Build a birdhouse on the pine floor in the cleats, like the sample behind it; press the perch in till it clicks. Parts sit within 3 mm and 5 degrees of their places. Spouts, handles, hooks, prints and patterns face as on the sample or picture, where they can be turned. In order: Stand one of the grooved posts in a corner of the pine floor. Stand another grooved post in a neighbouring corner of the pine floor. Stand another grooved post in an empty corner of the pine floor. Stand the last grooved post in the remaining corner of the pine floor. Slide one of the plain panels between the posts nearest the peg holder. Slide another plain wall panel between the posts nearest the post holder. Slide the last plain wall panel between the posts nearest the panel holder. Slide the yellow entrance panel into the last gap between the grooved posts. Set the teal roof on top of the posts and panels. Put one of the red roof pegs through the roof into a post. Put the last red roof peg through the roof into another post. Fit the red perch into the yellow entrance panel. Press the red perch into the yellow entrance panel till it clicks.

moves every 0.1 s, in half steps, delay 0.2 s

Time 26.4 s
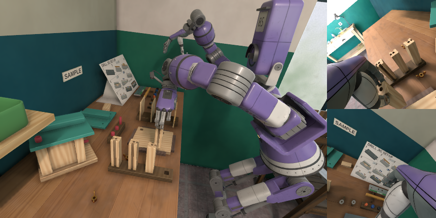C527 R519537514500600500408500539096t515488623i521606624m504606625r487607622e589539536 L502588402501600500513500599023t516471624i523433625m506433625r490458556e544529361

L448504596
L448506596
L449504593
L455504582e506556614
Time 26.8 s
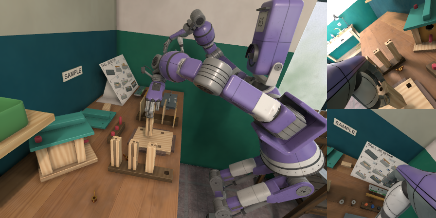C527 R519537514500600500408500539096t515488623i521606624m504606625r487607622e588539536 L492589419501600500513500599023t516471624i523433625m506433625r490458556e541535385

L469502557e509552587
L481502529e508534553
L491500510
hold
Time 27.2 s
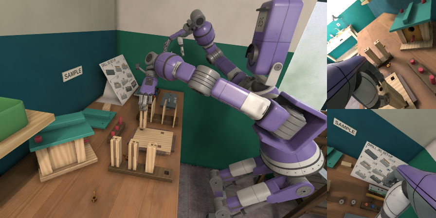C527 R519537514500600500408500539096t515488623i521606624m504606625r487607622e588539536 L486590432501600501513499599023t516471624i523433625m506433625r490458556e542545405

hold
L497506499
L496510501499498503500
L496512501
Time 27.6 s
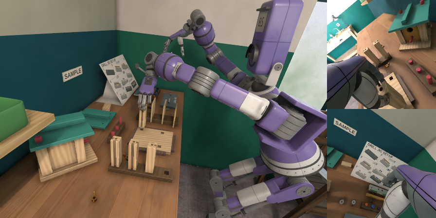C527 R519537514500600500408500539096t515488623i521606624m504606625r487607622e588539536 L485590433500600501513499599023t516471624i523433625m506433625r490458556e542545406

L498512501
L500516500e492516497
L500522500e493518492
L500526500e491518495
